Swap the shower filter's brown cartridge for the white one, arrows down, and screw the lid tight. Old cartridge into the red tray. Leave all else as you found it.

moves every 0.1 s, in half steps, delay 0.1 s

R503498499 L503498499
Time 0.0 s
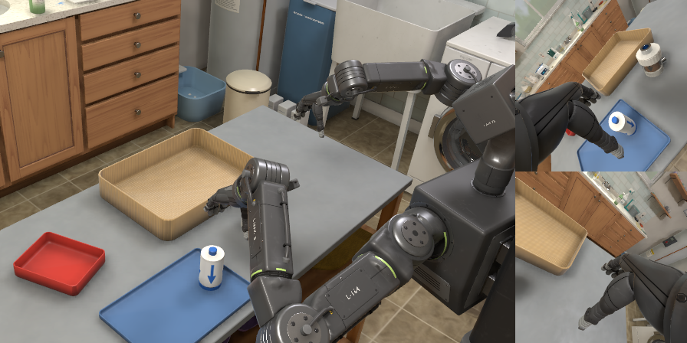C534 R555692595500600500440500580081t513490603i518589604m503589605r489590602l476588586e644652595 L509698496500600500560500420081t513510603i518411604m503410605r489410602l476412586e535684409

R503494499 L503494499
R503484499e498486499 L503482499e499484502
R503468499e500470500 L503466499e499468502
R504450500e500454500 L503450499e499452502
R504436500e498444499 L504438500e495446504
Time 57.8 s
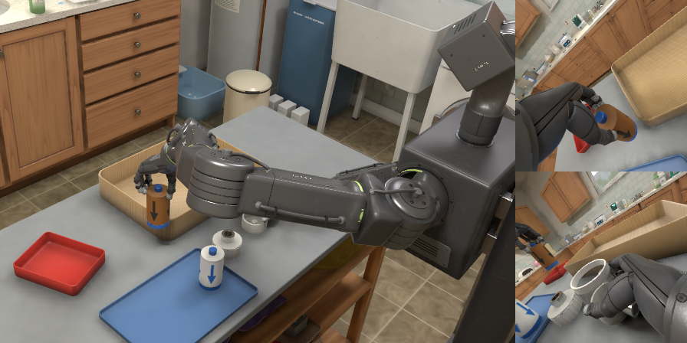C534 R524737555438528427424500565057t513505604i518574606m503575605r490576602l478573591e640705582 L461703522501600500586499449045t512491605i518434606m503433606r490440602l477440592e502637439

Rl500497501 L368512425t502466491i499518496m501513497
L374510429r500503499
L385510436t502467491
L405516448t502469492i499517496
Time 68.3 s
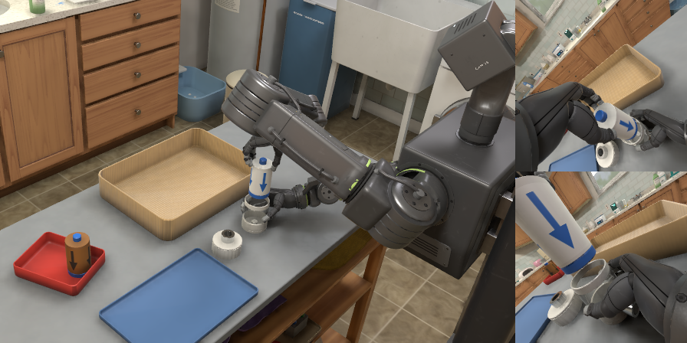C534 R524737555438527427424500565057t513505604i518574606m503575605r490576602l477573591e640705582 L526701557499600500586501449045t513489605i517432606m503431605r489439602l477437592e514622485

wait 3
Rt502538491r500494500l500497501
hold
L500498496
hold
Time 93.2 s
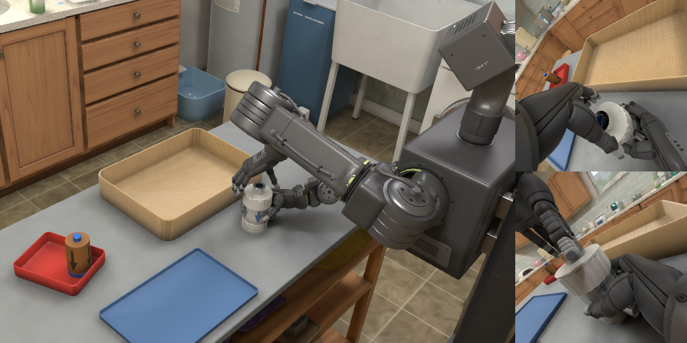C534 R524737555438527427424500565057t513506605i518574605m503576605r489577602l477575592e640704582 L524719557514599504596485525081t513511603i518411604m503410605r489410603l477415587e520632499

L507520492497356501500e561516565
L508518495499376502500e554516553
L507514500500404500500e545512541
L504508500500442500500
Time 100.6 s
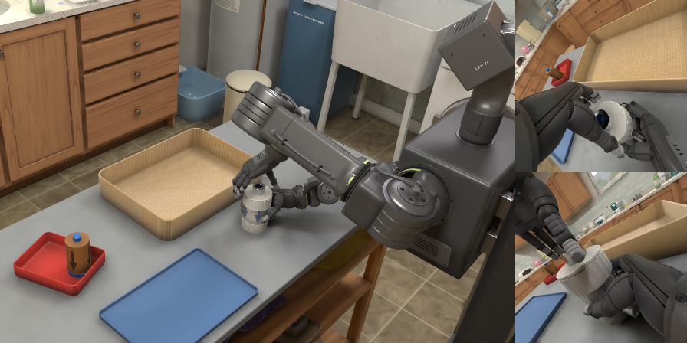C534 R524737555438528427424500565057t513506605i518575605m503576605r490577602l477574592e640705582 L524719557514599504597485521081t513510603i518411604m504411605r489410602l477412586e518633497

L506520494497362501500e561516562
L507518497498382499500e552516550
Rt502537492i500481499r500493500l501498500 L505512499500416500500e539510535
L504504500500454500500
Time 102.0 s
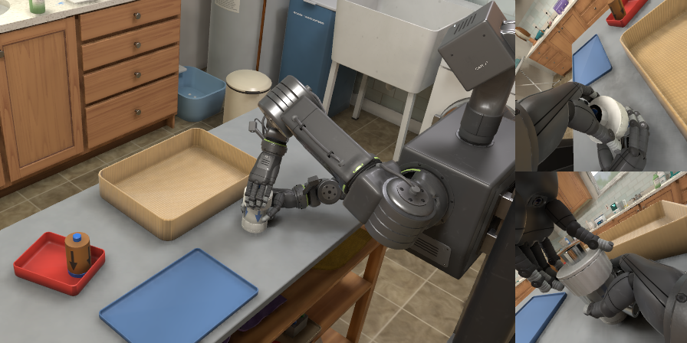C534 R525737555438527427424500565057t513506605i518574605m503576605r489577602l477574592e640705582 L525723557506599512543486589072t513503605i518419605m504420605r489424603l477421590e531635510

L500500500500520500500t501465500i499524500m500509500r501504500e493506496
L500500500500546500500t501461498i499526499m500511500r501505500e482506487
L501500498500584500500t501462497i499527498m500513499r501506500l500501500e462510470
L501500498502614501500i499528498e454502461
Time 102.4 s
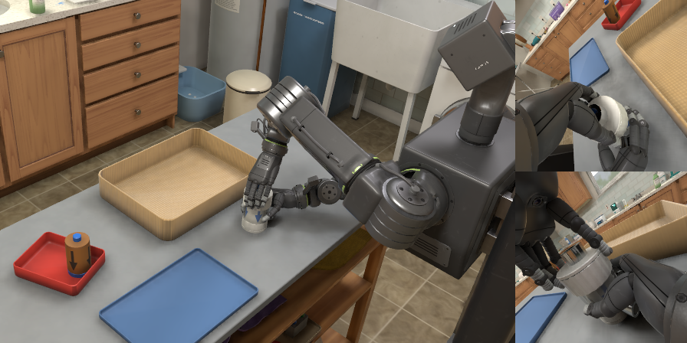C534 R525737555438527427424500565057t513506605i518575605m503576605r489577602l477574592e640705582 L525723557507599511552487584067t513499606i518420605m503419605r489425603l477423591e530636510

L502500501503634499500m501513499l500501500
L503500502503644499500t500463497r501506500
L505500499501646498500e446492438
L505500499500646500500e430520418
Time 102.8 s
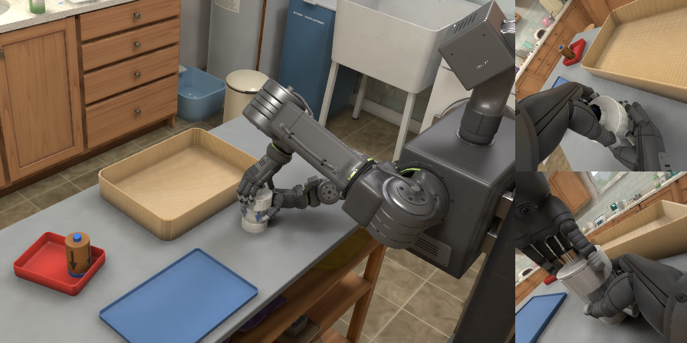C534 R525737555438527427424500565057t513506605i518575605m503576605r489577602l477574592e640704582 L525723557514599502597486519066t513499606i517421605m503420605r489425603l477424591e521633500

L504500498500646500500
L504500498503646499500
L505500496503646499500e453512423
L503500495503644499500e460512427
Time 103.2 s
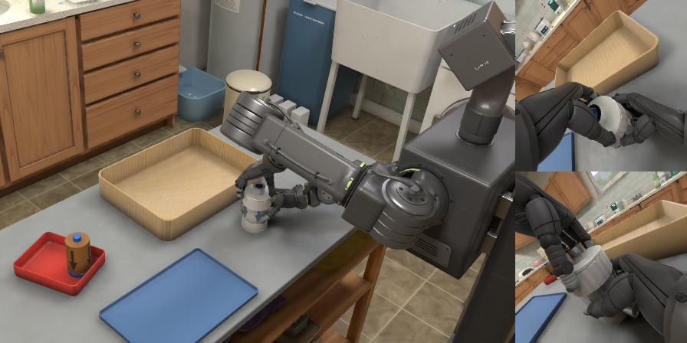C534 R525737555438528427424500565057t513506605i518574605m503576605r489577602l477574592e640705582 L526724557511599491578485439066t512499606i518421605m503420605r489425603l477424591e511636487

L503500495501640498500e466520436
L500500496501634498500
L499498497503626499500t500464497e484524469
L498498499503618499500e484552472
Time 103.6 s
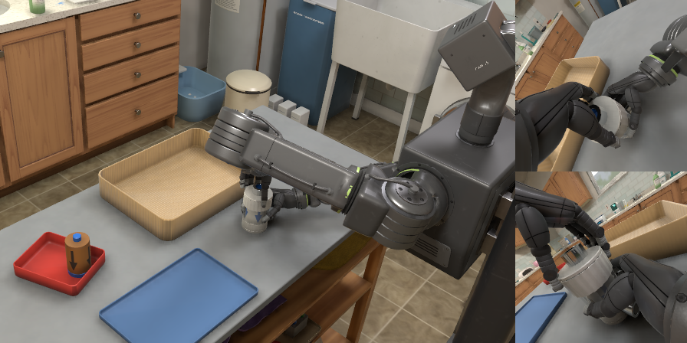C534 R525737555438528427424499565057t513506605i518574605m503576605r489576602l477574592e640705582 L526724556501599484508484402066t512499606i518421605m503420605r489425603l477424591e506638478

L498500499503614499500e484592472
L499500497501624498500
L499500495500630496500
L500500496500620496500
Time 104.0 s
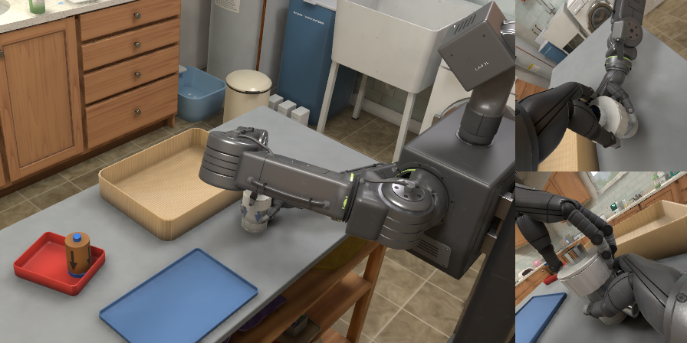C534 R524737555438528427424500565057t514506605i518575605m503576605r489576602l477574592e640705582 L525724556490599488442484420066t512500606i518421605m504420605r489426603l477424591e505652476

L502500497500596496500
L502500497499560497500
hold
L501498498
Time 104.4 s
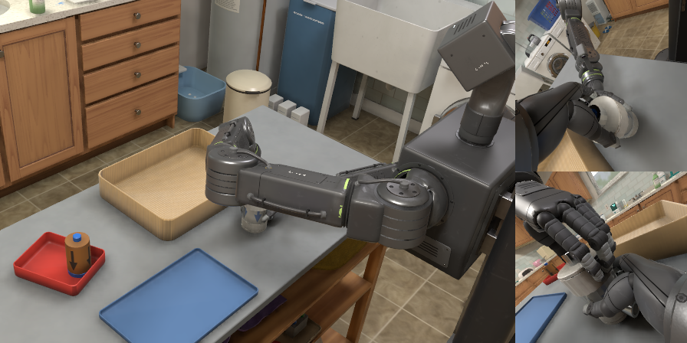C534 R524737555438527427424500565057t514506605i518575605m503576605r489576602l477574592e640705582 L525724556487599495410486459066t513500606i518421605m504420605r489426603l477424591e507658480

Rt500538491i498480498l501498500
hold
hold
L501498498500506500500
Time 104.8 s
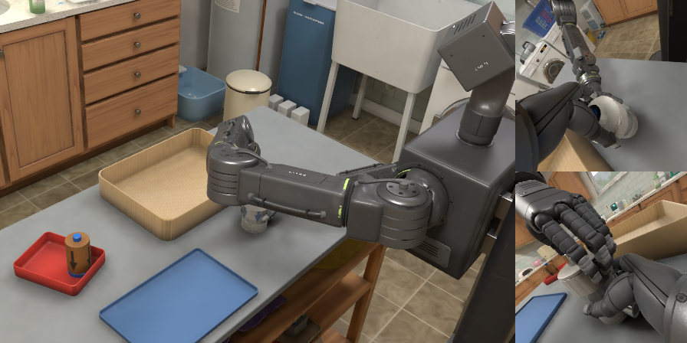C534 R524737555438527427424500565057t513506605i517574605m503576605r489576602l477574591e640705582 L525724556487599494409486461066t513500606i518421605m504420605r489426603l477424591e507658480

L501498498500516500500
L501498498500526500500t499464497i499526498r500506500
L501498498500532500500e512502523
L501498498500532500500
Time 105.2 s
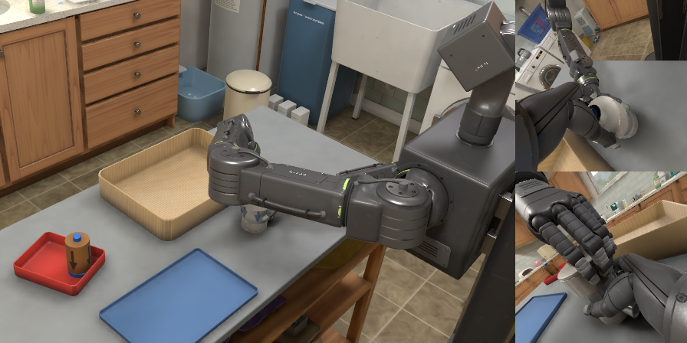C534 R524737555438527427424500565057t513506605i517574605m503576605r489576602l477574591e640705582 L525724556487599496405486472066t512500606i518421605m504420605r489426603l477424591e508659482

Rt500537492i500481499r501493501l501497501 L501498498500532500500
L501500498500532500500e513496529
L501498498500534500500
L501498498500534500500e514482527
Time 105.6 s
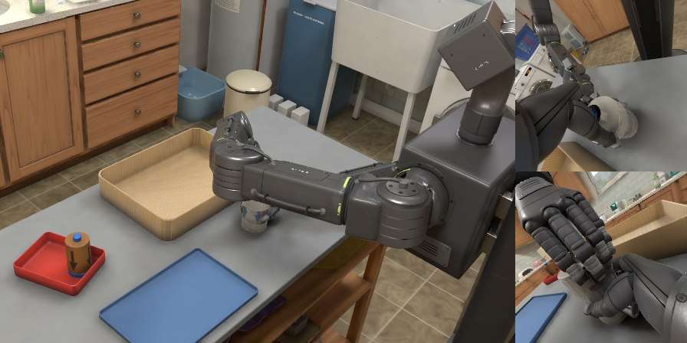C534 R524737555438527427424500565057t513506605i518575605m503576605r490577603l477574592e640705582 L525724556487599498402487488066t513500606i518421605m503420605r489426603l477424591e509658485

Rt500538491r501494500l501498500 L501498498500534500500t497465498e515478533
L501498498499534502500
L501498498499534502500e518478532
L501498498500534500500
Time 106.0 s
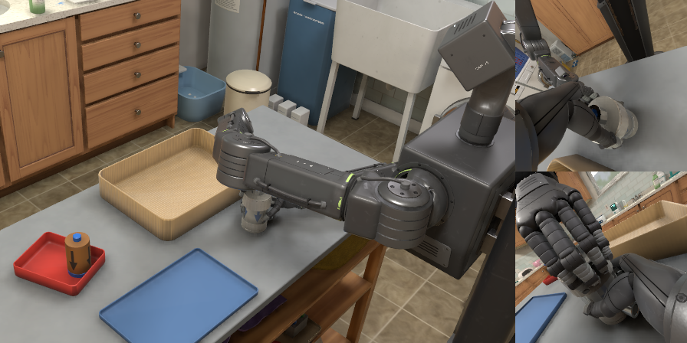C534 R524737555437527427424500565057t514506605i518575605m503576605r490577602l477574591e640705581 L525724556487599501401486510066t513500606i517421605m503421605r489427603l477424591e512655491

Rl500497501 L501498498500532500500e518482525
L501498498500530500500
L501498498499524502500t495464498m502511500
L502498497499518502500e511492513
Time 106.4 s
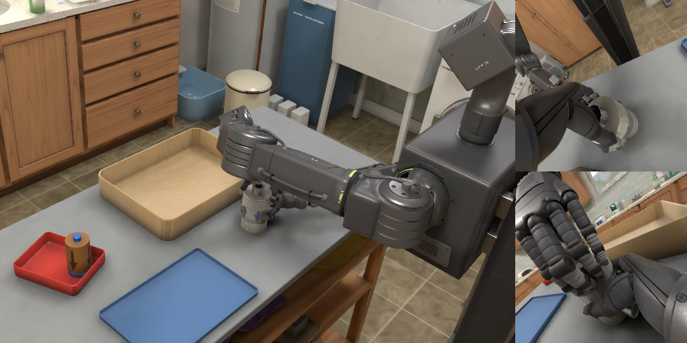C534 R524737555437527427424499565057t514506605i518575605m503576605r490577602l477573592e640705581 L525724556487599503404487526067t514500606i517422605m503421605r488427603l477424591e514653494

L500498496500514500500
L499498497500512500500t494464497r501504499
L501498498500512500500
L502498497499514502500t492464497i501526498r501502500
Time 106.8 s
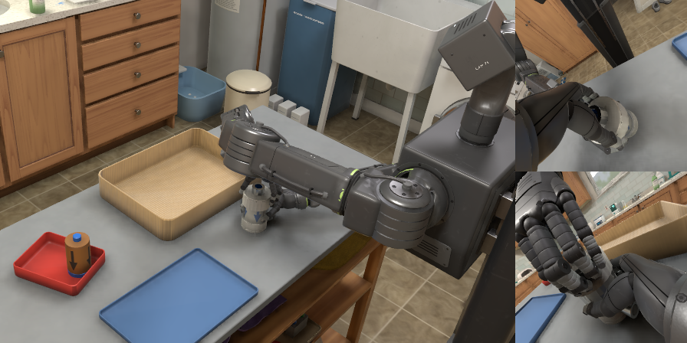C534 R524737555437527427424499566057t514506605i518575605m504576605r490577602l477573592e640706581 L525724556487599504406487531066t514500606i516421605m503421606r488427602l477424591e515652496

R501498498500500500500 L501498498500498500500
Rt497538491i499481498m501489499l501498500
Lt491464497r502504500
hold
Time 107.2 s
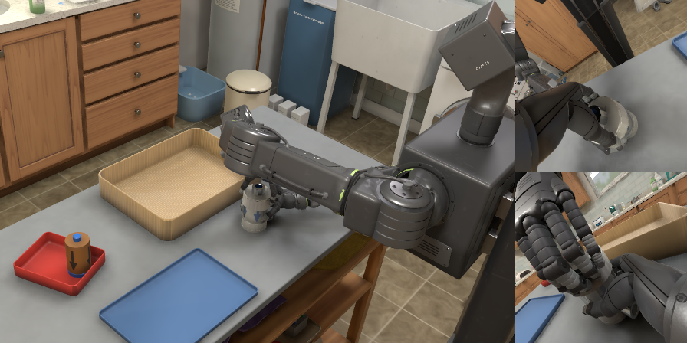C534 R524737556436528428425499566057t515505605i518574605m504575605r490576602l478573591e641707579 L525724556488599504405487529066t512500606i517422605m503421606r489426603l477424591e515652495

hold
R501498498500500500500l500497501
hold
hold
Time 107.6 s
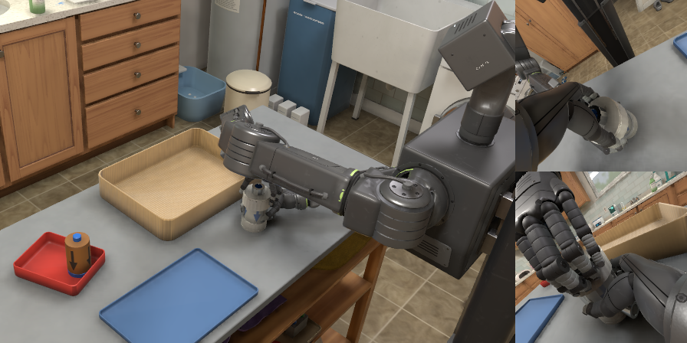C534 R524737556435528429426498567057t515505605i518574605m505575605r491576602l478573592e641708578 L525724556488599504405487529066t511500606i517422605m503421606r489426603l477424591e515652495

L502498497
hold
Rt497524497i499489500m500494500r500496500l500499500 Lt496478501i501515501m501507500r500503500
Rt499504500i500498500m500499500r500499500l500499500 L502500497t499496500i500503500m500501500r500501500
Rt500499500i500501500m500501500r500501500l500501500 Lt500501500i500499500m500499500r500499500l500499500
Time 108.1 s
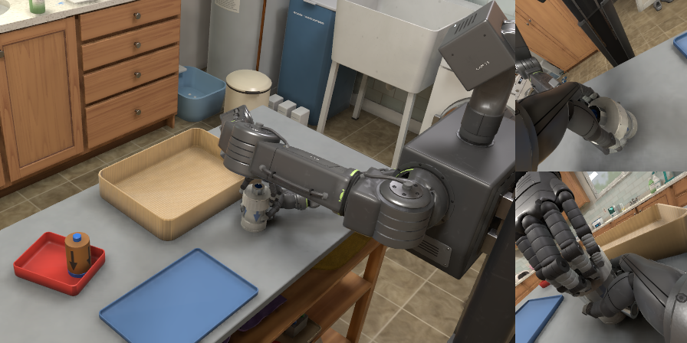C534 R524737556435528429426498567058t515505605i519574605m505575605r491576602l478574591e641708578 L525724556488599504405487529068t511502605i517422605m503421606r489426603l477424591e515652495

R501494494498496499500t499499500i500501500m500502500r500502500l500503500 L501498498i500498500m500498500r500498500
R502494492498496499500t499499500i500502500m500502500r500502500l500504499 Lt500501500i500498500m500498500r500497500l500498499
Rt499498500i500502500m500502500r500503500l500502499 L502496497i500498500m500497500r500497500l500497499
Rt499492499i499507500m500507500r500507500l500504498 L502492497t500503499i500493499m500492500r501491500l500492497
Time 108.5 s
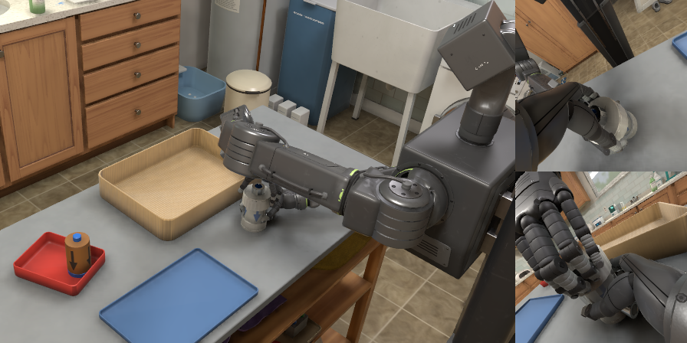C534 R524737556436527428425499566063t515502605i519577605m505578605r491579602l478577591e641707580 L524724556488599504406487530073t512504605i517419605m503418606r488424603l477423591e515652495

R503494495500498500500t499489499i499509500m499512500r499511500l499509496 L502484497t500505498i500493499r501489500l500491495
Rt499488499i499510499m499510500l499510496 L502468497t500506498i500494499l500493496
Rt499493499l499506497 L501442498m500498499r500494499l500495497e500458500
R503494499l499506497 L504420493500494500500t501502500e496432488
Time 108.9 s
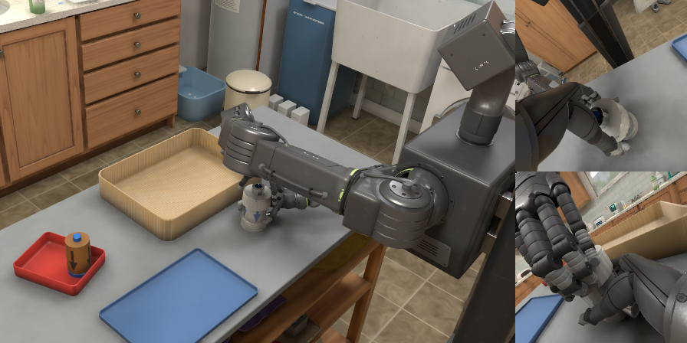C534 R524737556437527427424499566081t514490603i518588605m504589606r490590602l478584588e641706581 L525721556487599504406487531081t512509603i517411604m503411606r489413603l477416588e514649494

R509490508t499500500 L511408478500478500500e483420466
R520482521 L520412458500458500500e469422435
R537470539 L530428439500434500500e461426406
R550458556 L536446428499422497500e462436393
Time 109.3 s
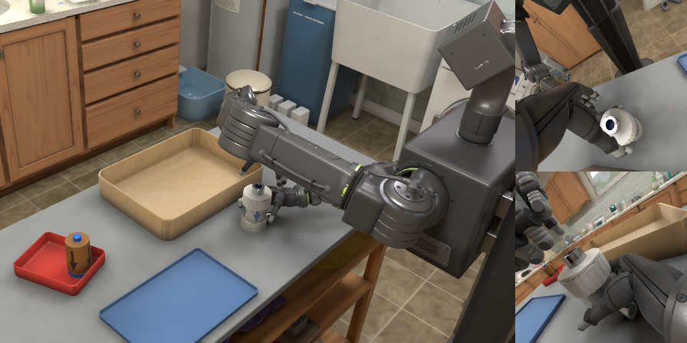C534 R526735558437527427424499565081t513489603i518589604m504590606r490590602l477588585e643702585 L526706552486599503402486516081t513510603i517411604m503410605r489410602l477415587e510635485

R563450570 L539460428499420497500e467452392
R567442575 L536470436499428497500e474472400
R563434570 L529476448499440497500e483480420
R552426557 L522482460499454497500e491480441
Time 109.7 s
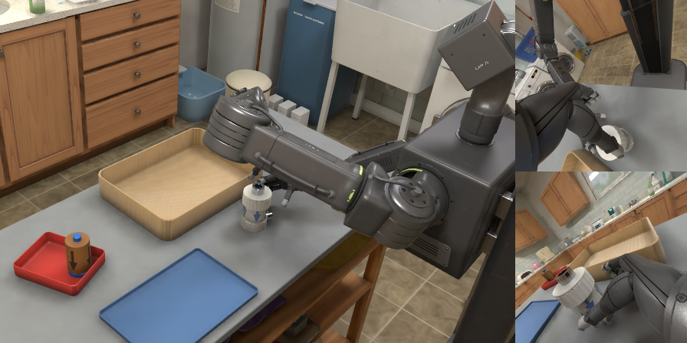C534 R536727570437528428425499566081t513489603i518589604m504590606r490590602l477588585e650686597 L532700541486599496405486473081t513510603i517411604m503410605r489410602l477415587e505628468

R535426535 L516486470499468497500
R520432517 L510492480501480498500
R509448505 L506496490
R504466500
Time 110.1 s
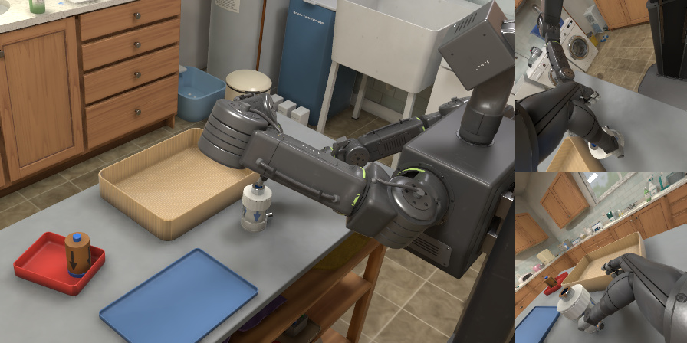C534 R542717576437528428425499566081t513489603i518589604m504590606r490590602l477588585e655678600 L535698536488599494411486456081t513510603i517411604m503410605r489410602l477415587e505625463

R501482498
hold
hold
hold
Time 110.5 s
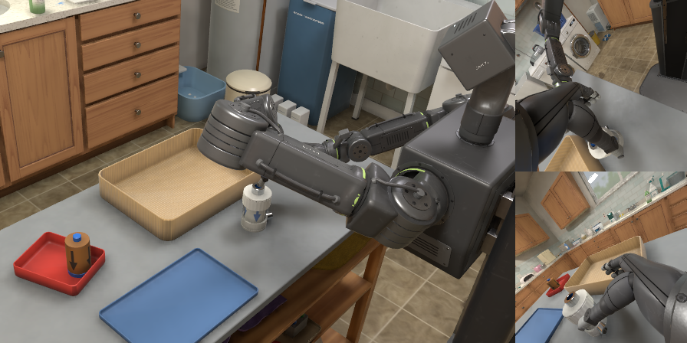C534 R542713577437527427424499565081t513489603i518589604m504590606r490590602l477588585e657676601 L535698536488599494412487455081t513510603i517411604m503410605r489410602l477415587e505625462

hold
hold
hold
hold
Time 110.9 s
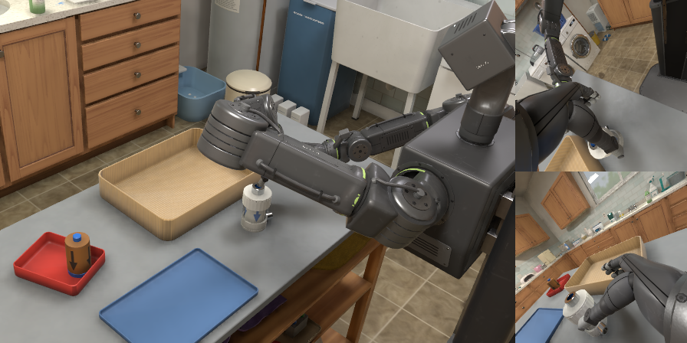C534 R542713577437527427424499565081t513489603i518589604m504590606r490590602l477588585e657676601 L535698536488599494412487455081t513510603i517411604m503410605r489410602l477415587e505625462

hold
hold
hold
hold
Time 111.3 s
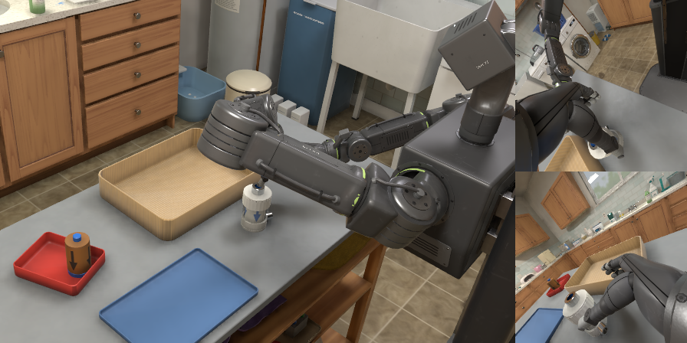C534 R542713577437527427424499565081t513489603i518589604m504590606r490590602l477588585e657676601 L535698536488599494412487455081t513510603i517411604m503410605r489410602l477415587e505625462

done
